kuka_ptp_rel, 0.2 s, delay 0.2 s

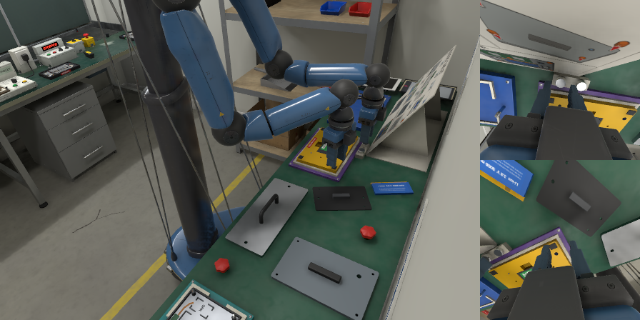R joints -23 6 100 0 -106 59, 438 -65 884, 0 1 -100, -59 -81 0, 36. L joints -12 18 78 0 -97 -8, 537 118 855, 0 0 -100, -34 -94 0, 34. Torso joints 750. Base. Camera 400 -912 1537, -24 75 -61, 97 24 -9

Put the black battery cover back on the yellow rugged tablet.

R: PTP_REL {A1 4.39, A2 -0.46, A3 -0.45, A4 -0.07, A5 1.02, A6 -20.00}
L: PTP_REL {A1 0.06, A2 -0.01, A3 0.01, A4 0.03, A5 0.00, A6 -0.06}
